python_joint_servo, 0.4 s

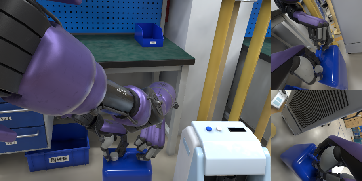R joints 57 4 -39 31 41 -105 144, 765 -231 407, -11 48 -87, -73 -63 -26, 13, tips 26 61 217, 41 103 219, 11 99 218, -17 75 98, -39 73 89. L joints 57 7 -96 78 13 -61 79, 686 -113 389, 0 1 -100, -96 28 0, 40, tips 27 -48 217, 41 -114 219, 10 -114 219, -17 -71 109, -37 -69 98. Torso joints 335. Camera -82 -648 1249, 78 43 -46, 51 -86 6
right.servo_j([0.993, 0.066, -0.677, 0.542, 0.709, -1.839, 2.505])
right.gripper.move(0.013)
right.move_thumb(0.026, 0.061, 0.217)
right.move_index(0.041, 0.103, 0.219)
right.move_middle(0.011, 0.099, 0.218)
right.move_ring(-0.017, 0.075, 0.098)
right.move_little(-0.039, 0.073, 0.089)
left.servo_j([0.989, 0.116, -1.678, 1.366, 0.229, -1.070, 1.371])
left.gripper.move(0.040)
left.move_thumb(0.027, -0.048, 0.217)
left.move_index(0.041, -0.114, 0.219)
left.move_middle(0.010, -0.114, 0.219)
left.move_ring(-0.017, -0.071, 0.109)
left.move_little(-0.037, -0.069, 0.098)
torso.move(0.335)

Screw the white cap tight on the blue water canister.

right.servo_j([0.990, 0.066, -0.681, 0.545, 0.705, -1.834, 2.503])
right.gripper.move(0.000)
right.move_thumb(0.027, 0.094, 0.205)
right.move_index(0.038, 0.083, 0.211)
right.move_middle(0.010, 0.090, 0.215)
right.move_ring(-0.018, 0.075, 0.098)
right.move_little(-0.038, 0.073, 0.089)
left.servo_j([0.987, 0.117, -1.675, 1.367, 0.228, -1.068, 1.375])
left.gripper.move(0.047)
left.move_thumb(0.027, -0.045, 0.217)
left.move_index(0.042, -0.118, 0.220)
left.move_middle(0.010, -0.119, 0.219)
left.move_ring(-0.017, -0.071, 0.111)
left.move_little(-0.037, -0.069, 0.100)
